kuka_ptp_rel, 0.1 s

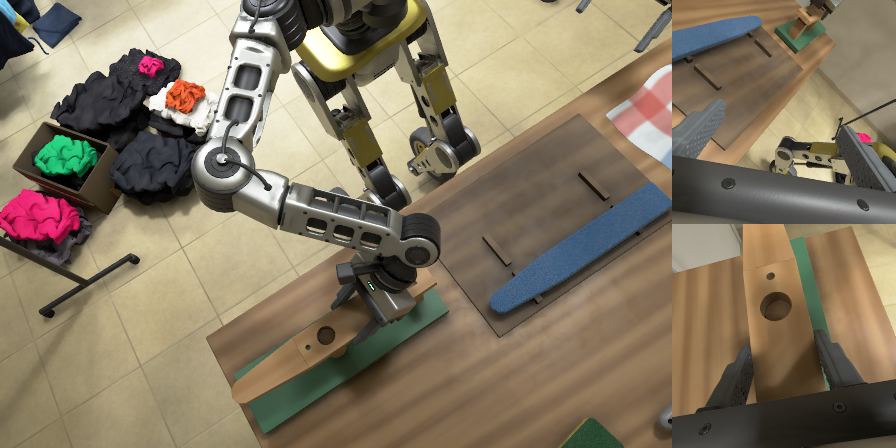R joints 95 49 -109 92 -117 105 134, 473 -408 117, -3 -68 -73, -100 5 0, 58. L joints 2 58 16 116 -60 82 -29, 360 242 214, 17 -87 -46, -87 -35 35, 110. Torso joints 368. Base. Camera 705 -429 998, -40 11 -91, 57 81 -16

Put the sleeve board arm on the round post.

R: PTP_REL {A1 -0.10, A2 -0.10, A3 0.01, A4 -0.03, A5 -0.01, A6 -0.02, A7 0.11}
R: GRIP(47.6)
L: PTP_REL {A1 -0.04, A2 -0.01, A3 0.05, A4 0.00, A5 0.01, A6 0.02, A7 -0.02}
